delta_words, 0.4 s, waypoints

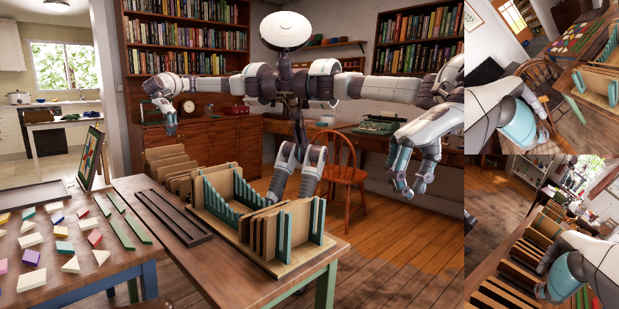R -317 241 1366, -1 100 0, 60 1 -80, 19, tips 19 39 153, 29 78 154, 6 78 154. L 355 207 515, 0 100 0, 97 0 23, 17, tips 19 -40 153, 30 -78 155, 6 -78 155. Base. Camera 487, 0 26 97, 100 1 0

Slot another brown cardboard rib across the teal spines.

R left 45 down 39 away 60 tipaway 0 close 1t500500500i500500500m500501500 L right 0 tipaway 0 close 1t500500500i500500500m500500500 B500500500
